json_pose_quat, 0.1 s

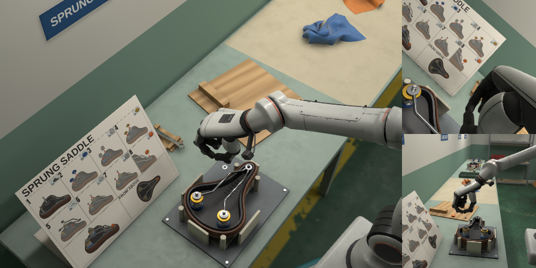R 563 127 136, 5 2 -100, 96 28 5, 0, tips 25 56 155, 26 75 157, 9 62 104, -14 57 92, -30 56 83. Base. Camera 9 748 1256, 44 -45 -77, -72 -70 -1
{"arm": {"position": [0.563, 0.127, 0.136], "rotation": [0.015, 0.600, 0.799, 0.022], "gripper": 0.000, "thumb": [0.025, 0.056, 0.155], "index": [0.026, 0.075, 0.157], "middle": [0.009, 0.062, 0.104], "ring": [-0.014, 0.057, 0.092], "little": [-0.030, 0.056, 0.083]}, "base": [0.000, 0.000, 0.000]}

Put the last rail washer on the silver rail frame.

{"arm": {"position": [0.563, 0.126, 0.136], "rotation": [0.016, 0.597, 0.802, 0.021], "thumb": [0.025, 0.058, 0.155], "index": [0.027, 0.072, 0.156], "middle": [0.009, 0.062, 0.100], "ring": [-0.014, 0.057, 0.089], "little": [-0.030, 0.055, 0.081]}}
